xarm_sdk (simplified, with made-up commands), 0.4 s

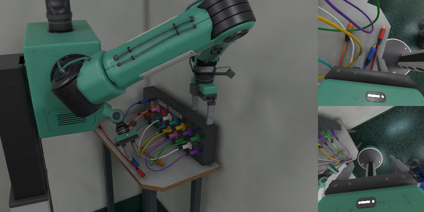R 489 -108 1221, 0 0 -100, 0 -100 0, 110. L 325 267 839, 23 -57 -79, -92 -38 0, 34. Base. Camera 21 -1059 1738, 28 86 -42, 95 -31 0
right.set_servo_cartesian([488.7, -108.0, 1220.5, 179.9, 0.1, 0.0])
right.set_gripper_position(850)
left.set_servo_cartesian([324.5, 266.7, 839.2, 179.7, -37.7, -67.3])
left.set_gripper_position(265)
base.move(0.0, 0.0, 0.0)

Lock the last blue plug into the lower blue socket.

right.set_servo_cartesian([488.7, -107.9, 1220.5, 180.0, 0.1, 0.0])
left.set_servo_cartesian([324.7, 267.2, 820.1, 179.6, -37.2, -67.0])
base.move(0.2, 0.0, 0.0)
